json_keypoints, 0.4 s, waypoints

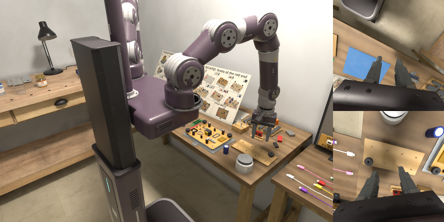R 430 -288 89, -1 0 -100, -42 91 1, 48. L 240 422 157, 0 -1 -100, -29 96 -1, 33. Base. Camera -385 -696 678, 52 71 -47, 79 -61 -5
{"right": {"points": [430.8, -288.6, 209.2, 444.4, -318.9, 88.9, 415.7, -257.4, 89.4]}, "left": {"points": [240.1, 422.5, 277.4, 231.8, 447.1, 157.2, 247.4, 396.1, 157.5]}, "base": [0.0, 0.0, 0.000]}

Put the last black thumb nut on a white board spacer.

{"right": {"points": [434.7, -348.4, 180.1, 443.5, -380.8, 60.0, 425.0, -315.6, 60.2]}, "left": {"points": [240.1, 422.1, 277.5, 231.7, 446.8, 157.4, 247.4, 395.8, 157.6]}, "base": [-0.1, 0.0, 0.000]}
